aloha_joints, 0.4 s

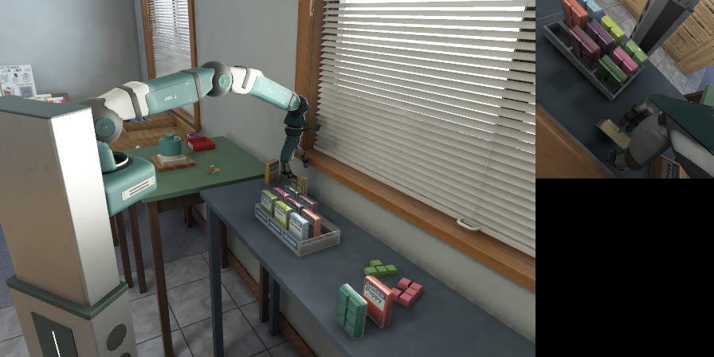R joints 25 72 44 70 -170, 665 -299 113, 41 -30 -86, -71 48 -51, 45, tips 15 17 124, 22 77 126, 4 76 126. Torso joints 777. Base. Camera -582 -727 643, 84 37 -39, 41 -91 2
[0.429, 1.254, 0.767, 1.230, -2.969, 0.46, 0.015, 0.017, 0.124, 0.022, 0.077, 0.126, 0.004, 0.076, 0.126, 0.777, 0.000, 0.000, 0.000]

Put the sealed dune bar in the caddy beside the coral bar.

[0.430, 1.334, 0.722, 1.194, -2.970, 0.33, 0.015, 0.024, 0.125, 0.022, 0.067, 0.126, 0.004, 0.068, 0.126, 0.777, 0.000, 0.000, 0.000]
